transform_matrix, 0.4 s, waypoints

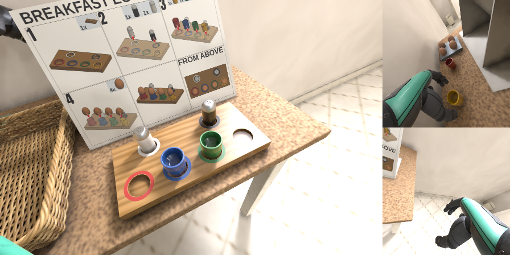R 537 -237 981, 0 0 -100, 99 13 0, 63, tips 15 8 125, 24 85 126, 7 85 125, -10 40 66, -21 39 60. L 590 559 878, 0 0 -100, -82 58 0, 68, tips 15 -5 125, 24 -88 126, 7 -89 125, -10 -40 66, -22 -39 59. Base. Head 19 28. Camera 246 30 1093, 61 29 -74, 30 -95 -12
right matrix: -0.129 0.992 -0.004 0.537 0.992 0.129 0.001 -0.237 0.001 -0.004 -1.000 0.981; gripper: 0.063; thumb: 0.015 0.008 0.125; index: 0.024 0.085 0.126; middle: 0.007 0.085 0.125; ring: -0.010 0.040 0.066; little: -0.021 0.039 0.060
left matrix: -0.578 -0.816 0.003 0.590 -0.816 0.578 0.002 0.559 -0.004 -0.001 -1.000 0.878; gripper: 0.068; thumb: 0.015 -0.005 0.125; index: 0.024 -0.088 0.126; middle: 0.007 -0.089 0.125; ring: -0.010 -0.040 0.066; little: -0.022 -0.039 0.059
base: 0.000 0.000 0.000
head: 0.333 0.482

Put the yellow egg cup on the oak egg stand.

right matrix: -0.129 0.992 -0.004 0.537 0.992 0.129 0.001 -0.237 0.002 -0.004 -1.000 0.981; thumb: 0.015 0.007 0.125
left matrix: -0.577 -0.816 0.006 0.595 -0.816 0.577 0.003 0.559 -0.006 -0.003 -1.000 0.841; gripper: 0.069; thumb: 0.015 -0.005 0.124; index: 0.024 -0.089 0.126; little: -0.021 -0.040 0.059
